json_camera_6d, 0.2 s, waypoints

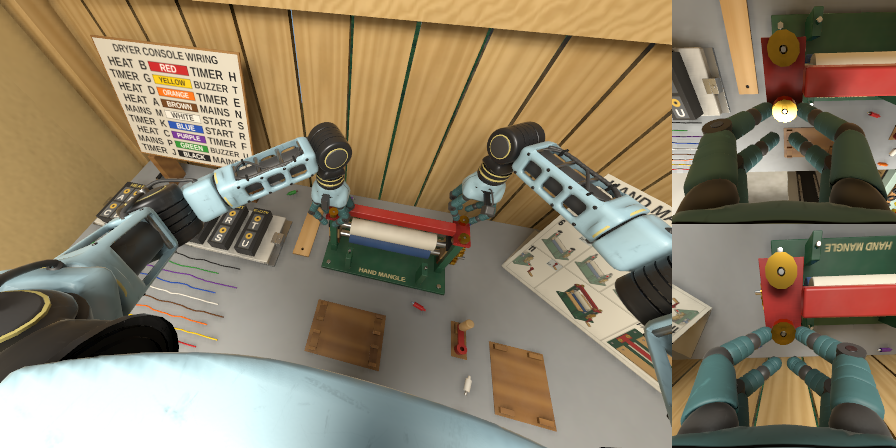R 333 -29 653, 0 55 83, -97 -21 14, 21, tips 19 -19 130, 19 18 130, -19 11 128, -19 -10 128. L -11 -19 647, 0 55 83, 96 22 -15, 22, tips 18 19 131, 19 -18 131, -19 -13 129, -19 13 129. Base. Camera 1549, 0 -55 -84
{"right": {"position": [0.333, -0.029, 0.653], "rotation": [-0.258, 0.806, -0.533, -0.966, -0.215, 0.143], "gripper": 0.021, "thumb": [0.019, -0.019, 0.130], "index": [0.019, 0.018, 0.130], "middle": [-0.019, 0.011, 0.128], "ring": [-0.019, -0.010, 0.128]}, "left": {"position": [-0.011, -0.019, 0.647], "rotation": [0.267, -0.802, 0.533, 0.964, 0.221, -0.151], "gripper": 0.022, "thumb": [0.018, 0.019, 0.131], "index": [0.019, -0.018, 0.131], "middle": [-0.019, -0.013, 0.129], "ring": [-0.019, 0.013, 0.129]}, "base": [0.000, 0.000, 0.000]}

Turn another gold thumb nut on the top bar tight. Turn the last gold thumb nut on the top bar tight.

{"right": {"position": [0.342, -0.024, 0.649], "rotation": [-0.748, 0.552, -0.368, -0.663, -0.625, 0.412], "gripper": 0.006, "thumb": [0.019, -0.011, 0.128], "index": [0.019, 0.007, 0.126], "middle": [-0.019, 0.005, 0.127], "ring": [-0.019, -0.005, 0.126]}, "left": {"position": [-0.020, -0.024, 0.650], "rotation": [0.749, -0.554, 0.363, 0.662, 0.626, -0.411], "gripper": 0.006, "thumb": [0.018, 0.010, 0.128], "index": [0.019, -0.006, 0.127], "middle": [-0.019, -0.006, 0.126], "ring": [-0.019, 0.006, 0.126]}, "base": [0.000, 0.000, 0.000]}
